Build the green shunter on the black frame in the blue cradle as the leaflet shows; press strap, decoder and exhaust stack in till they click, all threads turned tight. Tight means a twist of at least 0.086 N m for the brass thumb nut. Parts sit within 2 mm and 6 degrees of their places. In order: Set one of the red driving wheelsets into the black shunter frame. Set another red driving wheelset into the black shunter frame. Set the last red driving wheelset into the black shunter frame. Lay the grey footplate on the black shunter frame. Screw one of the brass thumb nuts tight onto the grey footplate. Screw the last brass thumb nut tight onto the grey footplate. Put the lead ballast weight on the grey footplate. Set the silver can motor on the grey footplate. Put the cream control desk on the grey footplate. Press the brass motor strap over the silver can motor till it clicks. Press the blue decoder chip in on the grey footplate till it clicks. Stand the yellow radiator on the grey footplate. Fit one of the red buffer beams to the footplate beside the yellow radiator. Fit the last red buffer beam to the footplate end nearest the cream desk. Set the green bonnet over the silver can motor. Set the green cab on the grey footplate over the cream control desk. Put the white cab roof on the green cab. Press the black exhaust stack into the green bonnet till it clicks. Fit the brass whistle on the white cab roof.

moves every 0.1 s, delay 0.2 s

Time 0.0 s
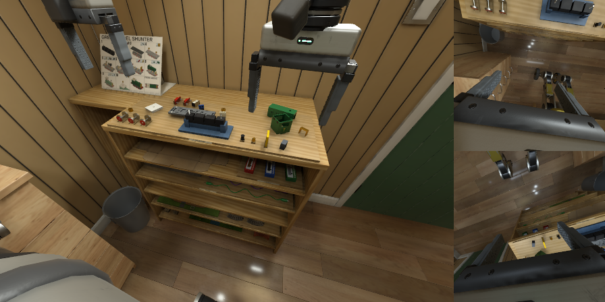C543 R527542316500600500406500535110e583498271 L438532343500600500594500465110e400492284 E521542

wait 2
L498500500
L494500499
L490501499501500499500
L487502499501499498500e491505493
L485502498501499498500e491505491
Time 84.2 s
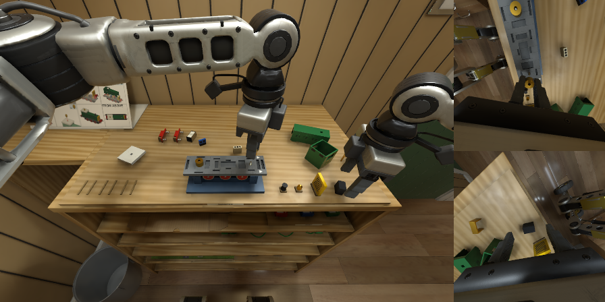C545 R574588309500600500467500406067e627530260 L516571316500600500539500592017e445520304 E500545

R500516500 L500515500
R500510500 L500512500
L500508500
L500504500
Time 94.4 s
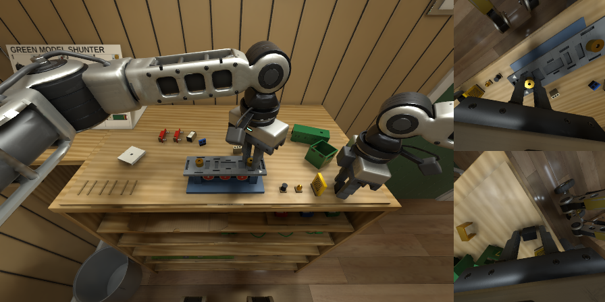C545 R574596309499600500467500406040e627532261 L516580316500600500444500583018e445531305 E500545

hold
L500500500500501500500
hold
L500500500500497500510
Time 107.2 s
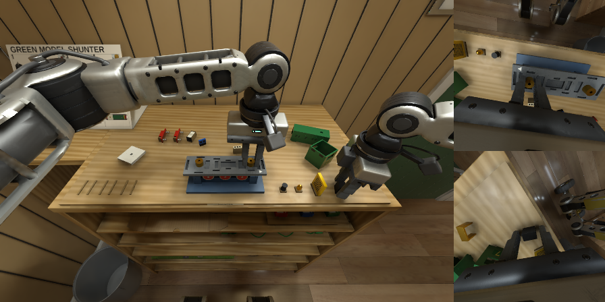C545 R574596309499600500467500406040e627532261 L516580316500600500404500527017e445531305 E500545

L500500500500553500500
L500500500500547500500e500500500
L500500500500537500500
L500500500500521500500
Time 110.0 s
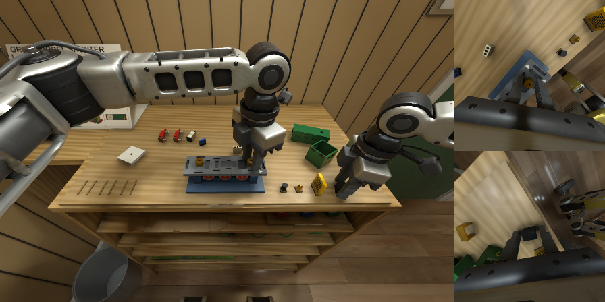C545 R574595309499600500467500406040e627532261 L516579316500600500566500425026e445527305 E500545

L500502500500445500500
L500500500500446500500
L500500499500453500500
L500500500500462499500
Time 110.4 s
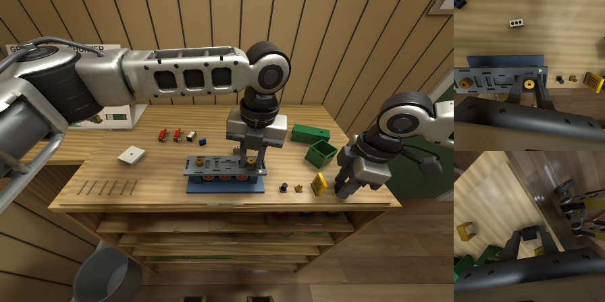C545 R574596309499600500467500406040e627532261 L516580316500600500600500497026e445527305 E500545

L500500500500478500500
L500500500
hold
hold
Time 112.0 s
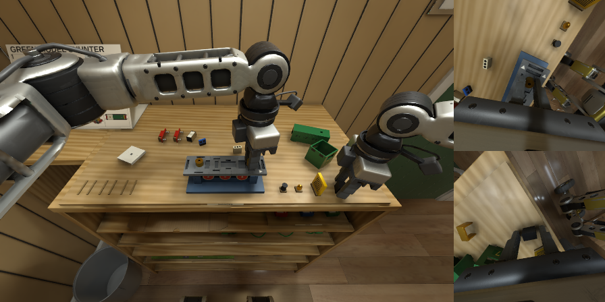C545 R574596309499600500467500406040e627532261 L516580316501600500501500400017e444530305 E500545

L500500500500522500500
hold
hold
hold
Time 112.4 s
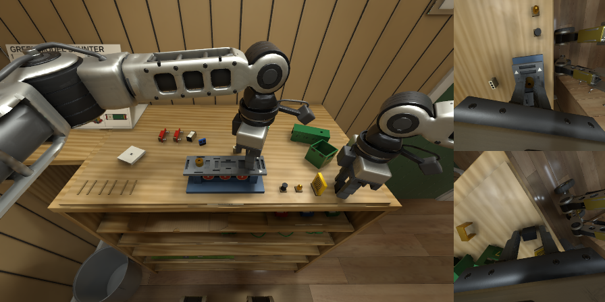C545 R574596309499600500467500406040e627532261 L516580316501600500465500406017e444529305 E500545

L500500500500512500504
L500500500500524500500
L500500500500527500500
L500500500500527500500
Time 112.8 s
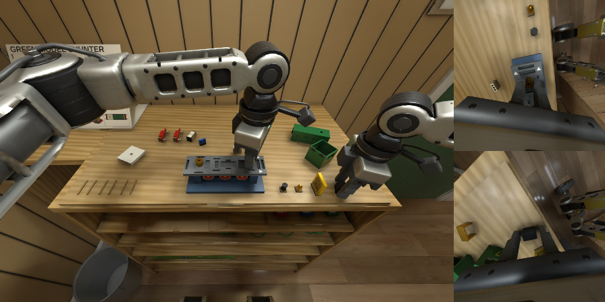C545 R574596309499600500467500406040e627532261 L516580316501600500449500414017e444529305 E500545

L500500500500527500500
L500500500501528500500
L500500500501528500500
L500500500500527500500
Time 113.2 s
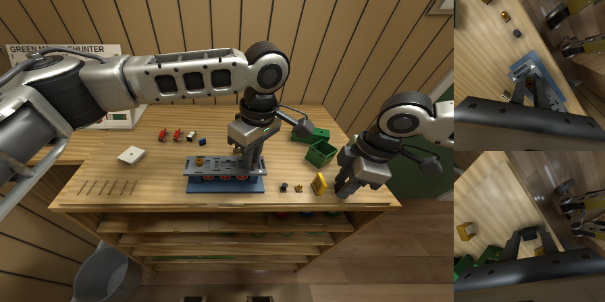C545 R574595309499600500467500406040e627532261 L516580316500600500419500442017e445530305 E500545

L500500500500527500500e501497500
L500500500500528500500
L500500500500528500500
L500500500500528500500
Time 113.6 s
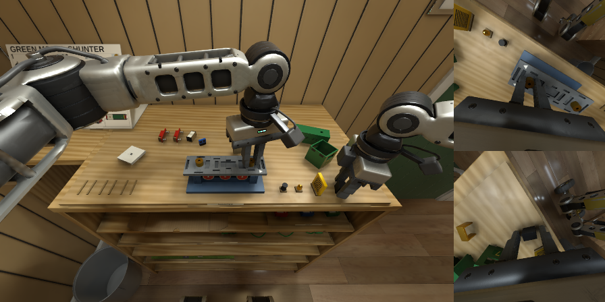C545 R574595309499600500467500406040e627532261 L516580316500600500402500480017e445530305 E500545

L500500500500528500500
L500500500501528500500
L500500500501528500500
L500500500500494500500
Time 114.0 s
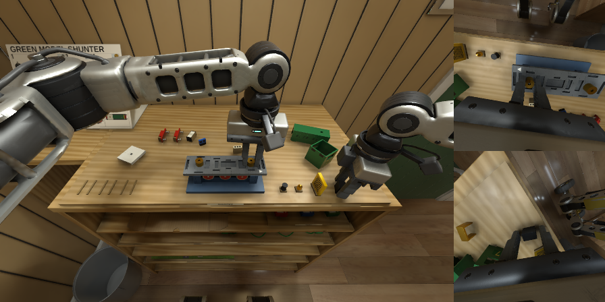C545 R574595309499600500467500406040e627532261 L516580316500600500402500520017e445531305 E500545

hold
hold
hold
hold
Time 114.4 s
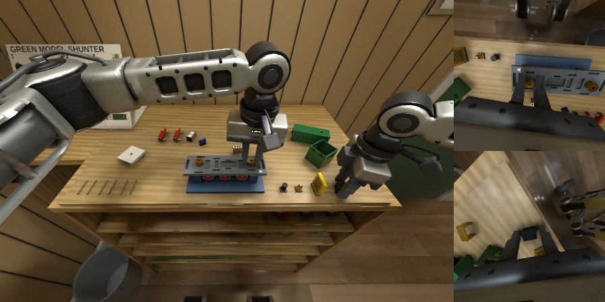C545 R574595309499600500467500406040e627532261 L516580316500600500401500515017e445531305 E500545

L500500500499509500500
L500500500499518500500
L500500499500521500500
L500500499500520500500
L500500500500513500500
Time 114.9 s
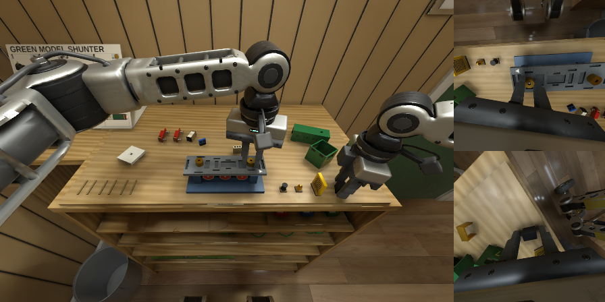C545 R574595309499600500467500406040e627532261 L516580316500600500406500534018e445531305 E500545

hold
hold
L500500500500506500500
L500500500500511500500
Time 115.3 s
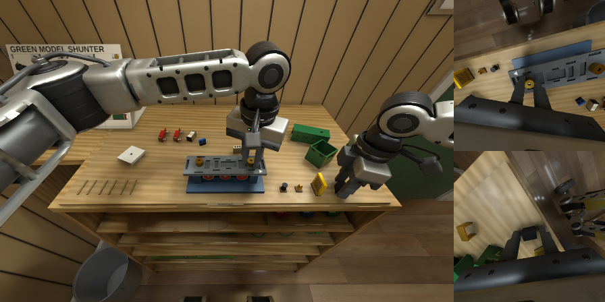C545 R574595309499600500467500406040e627532261 L516580316500600500411500545018e445532305 E500545

L500500500500513500500e500498500
L500500500500512500500
L500500500500507499500
hold
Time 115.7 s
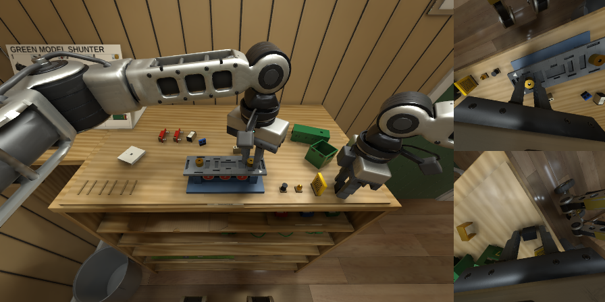C545 R574596309499600500467500406040e627532261 L516580316500600500420500559018e445532305 E500545

L500500500500501500500
hold
hold
L500500500500505500500
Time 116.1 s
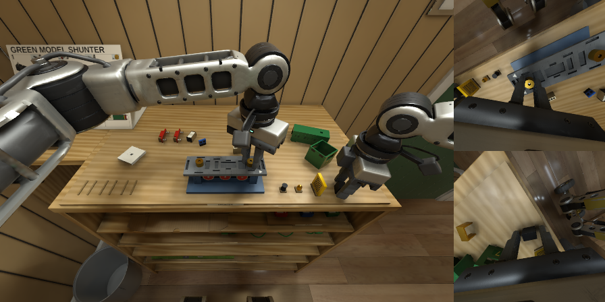C545 R574596309499600500467500406040e627532261 L516580316500600500421500562017e445532305 E500545

L500500500500510500500
L500500500500512500500
L500500500500512500500
L500500500500507500500
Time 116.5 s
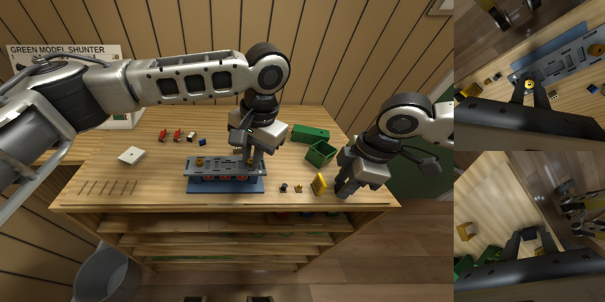C545 R574596309499600500467500406040e627532261 L516580316500600500429500571017e445532305 E500545

hold
L500500500500501500500
hold
hold
L500500500500506500500
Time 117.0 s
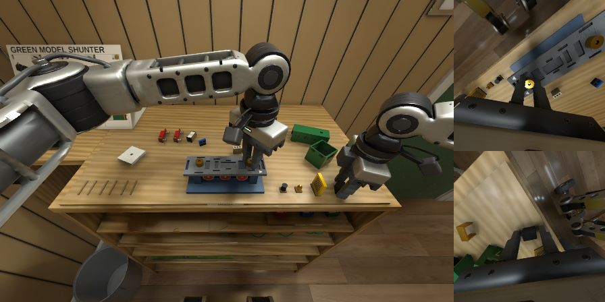C545 R574596309499600500467500406040e627532261 L516580316500600500434500575017e445532305 E500545

L500500500500511500500
L500500500500513500500
L500500500500513500500
hold
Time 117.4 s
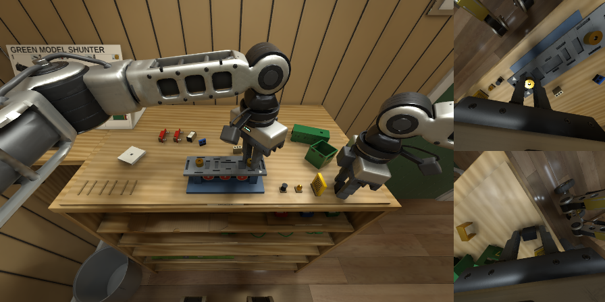C545 R574596309499600500467500406040e627532261 L516580316500600500441500581017e445532305 E500545

L500500500500503500500
hold
hold
L500500500500506500500
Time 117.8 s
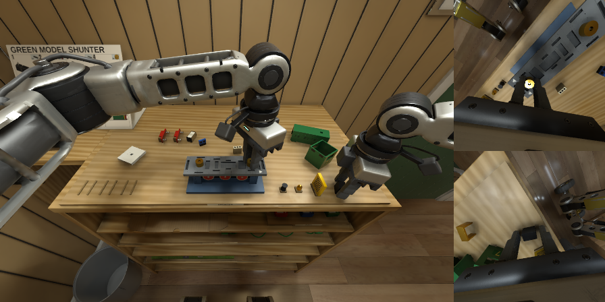C545 R574596309499600500467500406040e627532261 L516580316500600500449500586017e445532305 E500545

L500500500500512500500
L500500500500514500500
L500500500499512500500
L500500500499508500500
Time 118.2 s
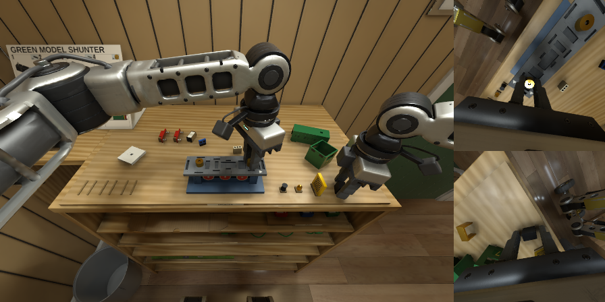C545 R574596309499600500467500406040e627532261 L516580316500600500461500592018e445532305 E500545

Le500498500
hold
hold
L500500500500485500510
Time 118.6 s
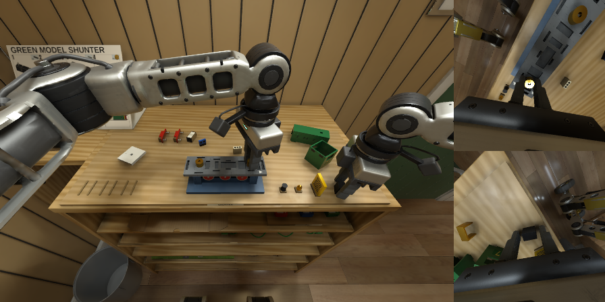C545 R574596309499600500467500406040e627532261 L516581316499600499467501594018e445532305 E500545

L500500500500469500508
Re499500500 L500500500500457500500e498498500
L500500500500449500500
L500500500500446500500
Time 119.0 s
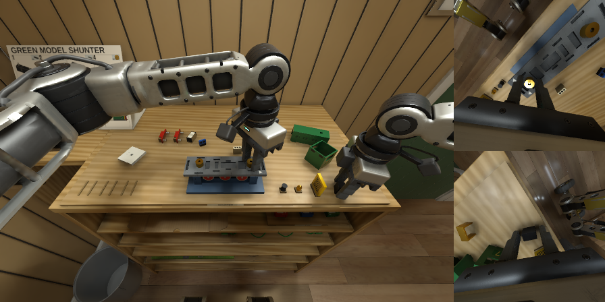C545 R574596309499600500467500406040e627532261 L516580316500600499433501574026e445532305 E500545

L500500500500446501500
L500500500500445501500e501497500
L500500500500445500500
L499500500500445500500
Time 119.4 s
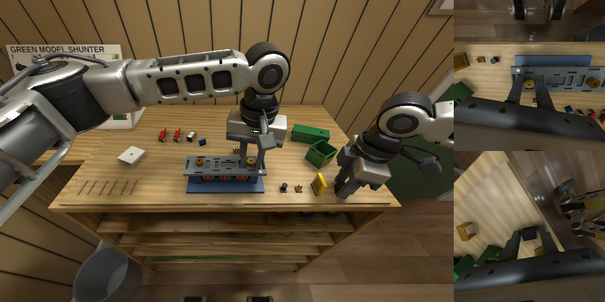C545 R574596309499600500467500406040e627532261 L516580316500600499400500501026e445532305 E500545

L500500500500445501500e501498500
Re500503500 L500500500500445501500
L500500500500446500500e501496500
L500500500500446500500
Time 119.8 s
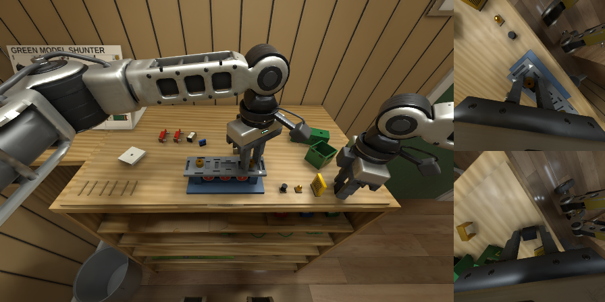C545 R574596309499600500467500406040e627532261 L516581316500600500432500427026e445531305 E500545

L500499500500445500500
L500500499500445501500
L500500500500445501500
L501500500500445500500e501498500
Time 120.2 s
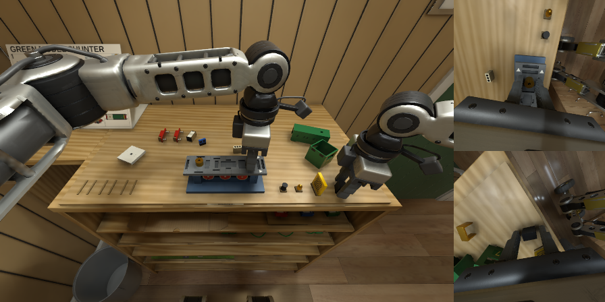C545 R574595309499600500467500406040e627532261 L516580316500600500507500400026e445530305 E500545

L500501500500445500500
L499500500500445500500e500497500
L500500500500445500500
L500500500500446500500e501497500
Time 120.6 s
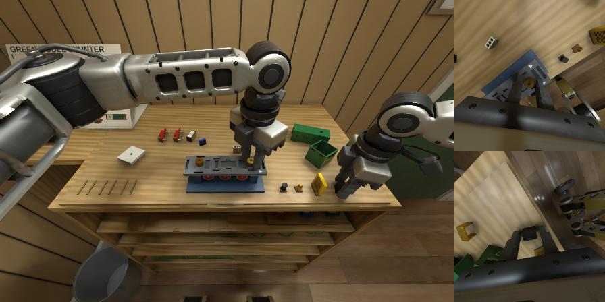C545 R574595309499600500467500406040e627532261 L516580316500600500578500438026e445529305 E500545

L500500500500446500500
L500500500500445500500
L500500500500445500500e501497500
L500500500500445500500
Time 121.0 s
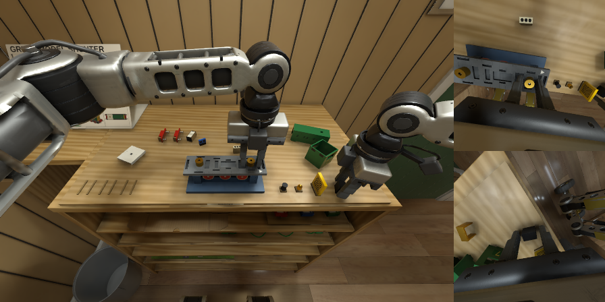C545 R574595309499600500467500406040e627532261 L516580316500600500599500515026e445528305 E500545

L500500500500447500500
L500500500499453500500e501497500
L500500500500463500500
L500500500500479500500
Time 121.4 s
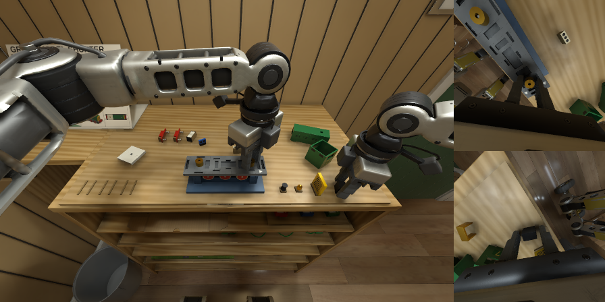C545 R574596309499600500467500406040e627532261 L516580316500600499560501580026e445527305 E500545

L500500500500493500500
hold
hold
L500500500500512500485
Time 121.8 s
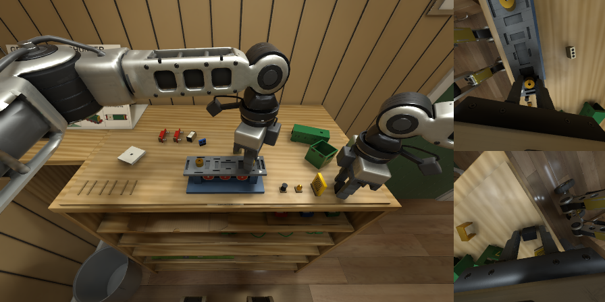C545 R574596309499600500467500406040e627532261 L516580316500600499543500590026e445527305 E500545

L500500500500523500500
L500500500500527500500
L500500500500528500500
L500500500500528500500
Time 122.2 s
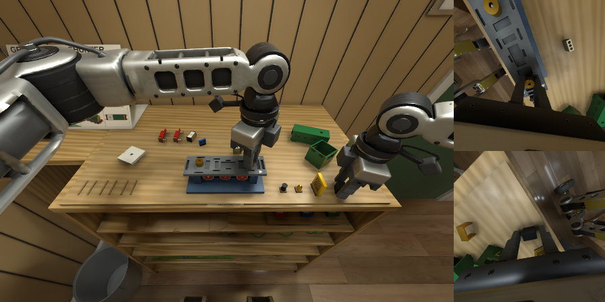C545 R574596309499600500467500406040e627532261 L516580316500600500566500575017e445528305 E500545

L500500500500528500493e501499500
L500500499500528500504
L500500500500490500500
hold
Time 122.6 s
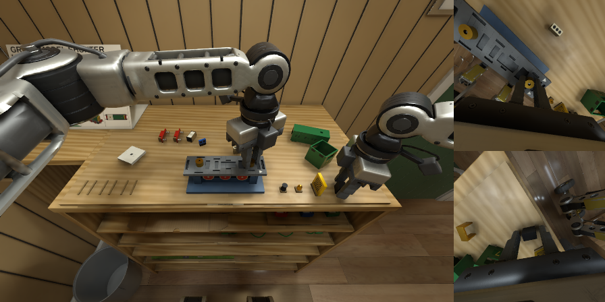C545 R574596309499600500467500406040e627532261 L516580316500600500591500542018e445528305 E500545

hold
hold
hold
L500500500500508500500
L500500500500517500500
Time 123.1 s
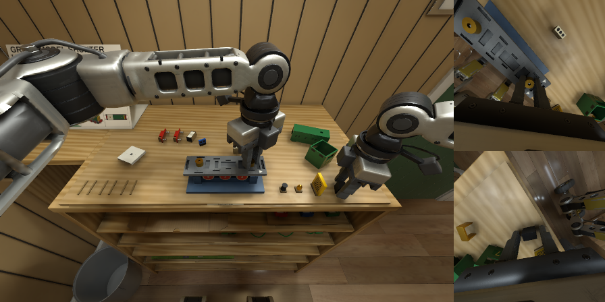C545 R574596309499600500467500406040e627532261 L516580316500600500581500558017e445528305 E500545

L500500499500521500500
L500500499500520500500
L500500500500513500500
hold
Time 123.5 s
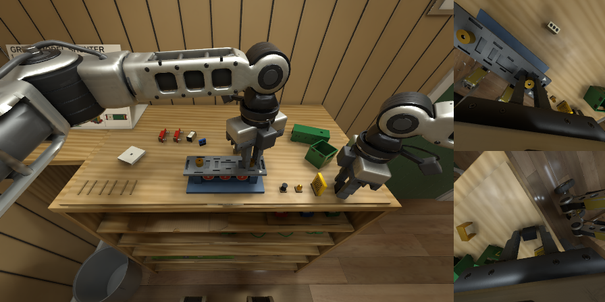C545 R574596309499600500467500406040e627532261 L516580316500600500592500539018e445529305 E500545

L500500500
hold
L500500500500502500500
L500500500500506500500
L500500500500510500500
